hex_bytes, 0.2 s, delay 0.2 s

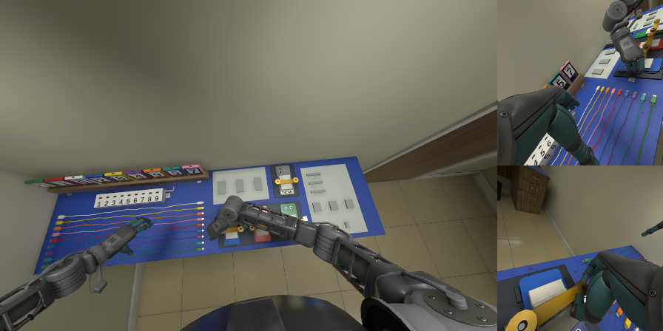R -131 839 -4, 0 100 -1, -76 -1 -65, 10, tips 17 29 105, 18 63 106, 6 43 71, -10 40 63. L -423 708 -27, 0 100 0, -44 0 -90, 96, tips 15 12 123, 21 -106 124, 4 -106 125, -13 -107 122. Base. Head -9 69. Camera 864, 0 93 36, 100 0 0

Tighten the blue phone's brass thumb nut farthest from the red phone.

7FE7FF7FB7FE8018BFFFF7F57DC8207F381F81F8008017DD8008007EF800800800800800800000800800800800800800800800800800800800800800800800800
